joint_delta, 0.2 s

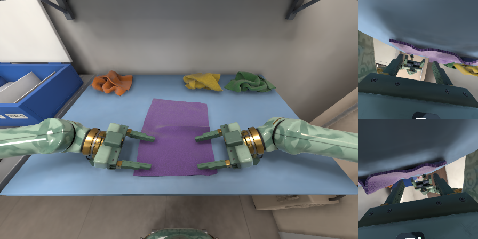R joints 85 66 -85 138 116 -32 146, 395 -63 835, 0 90 -44, -100 -1 -1, 75. L joints 107 71 -109 138 135 -26 124, 395 91 835, 1 -90 -43, 100 1 1, 75. Torso joints 142. Base. Head 0 50. Camera 241 0 1166, 64 0 -77, 0 -100 0

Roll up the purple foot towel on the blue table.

R478500485504464520492500 L503498460510481533475500 B500500500
